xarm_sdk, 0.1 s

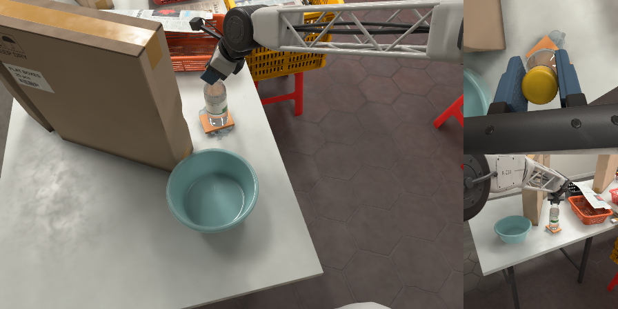R 1227 -166 965, 55 14 -82, 25 -97 0, 31. Camera 831 368 1597, 30 -45 -84, -87 -49 -4
arm.set_servo_cartesian([1226.5, -166.3, 965.1, -180.0, -34.7, 14.5])
arm.set_gripper_position(280)

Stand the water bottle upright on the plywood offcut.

arm.set_servo_cartesian([1226.6, -166.3, 959.1, -180.0, -34.5, 14.5])
arm.set_gripper_position(1)
